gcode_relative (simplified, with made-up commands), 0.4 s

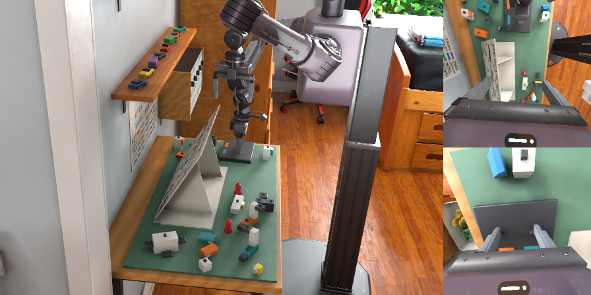R 352 -146 41, 2 0 -100, -5 100 0, 72. L 354 79 341, 0 0 -100, -100 2 0, 110. Base. Camera 95 1689 954, 16 -88 -45, -98 -20 4

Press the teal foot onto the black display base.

T1 G91 G1 X-9.6 Y-1.7 Z0.6 A0.0 B0.0 C0.0 S67.0
T2 G91 G1 X-0.4 Y-0.1 Z0.1
